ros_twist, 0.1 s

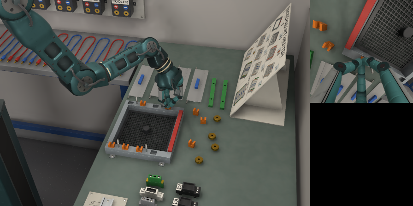R 473 193 55, 1 0 -100, -94 33 -1, 0, tips 0 -6 153, 7 4 154, -8 4 153. Base. Camera 348 -906 1022, 5 75 -66, 99 -10 -4

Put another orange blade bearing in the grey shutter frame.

twist: {linear: {x: -0.017, y: -0.007, z: -0.001}, angular: {x: 0.00, y: 0.00, z: 0.00}}
gripper: {position: 0.000}
thumb: {thumb_x: 0.000, thumb_y: 0.000, thumb_z: 0.000}
index: {index_x: 0.000, index_y: 0.000, index_z: 0.000}
middle: {middle_x: 0.000, middle_y: 0.000, middle_z: 0.000}
cmd_vel: {linear: {x: -0.002, y: 0.000}, angular: {z: -0.01}}
